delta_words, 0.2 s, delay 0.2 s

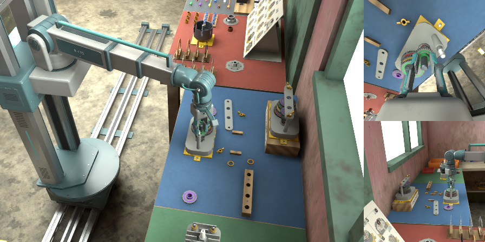R 71 1041 972, 0 100 0, -89 0 -46, 26. Camera 1134, 0 72 70, 100 0 0

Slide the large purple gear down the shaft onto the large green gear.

R right 2 up 48 away 7 cw 1 open 7
